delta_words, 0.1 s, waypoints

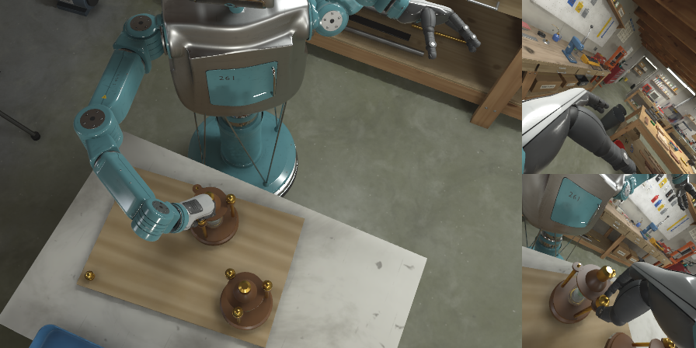R -141 1257 454, 0 100 0, 82 0 57, 10, tips 15 30 124, 15 65 125, 7 45 65. L 410 937 720, 37 15 -92, -89 -23 -40, 96, tips 15 12 123, 21 -106 124, 4 -106 125. Camera 1437, 0 91 42, 100 0 0

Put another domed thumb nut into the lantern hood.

R down 6 tipaway 0 close 10t501505498i500495499m500499501 L ccw 1
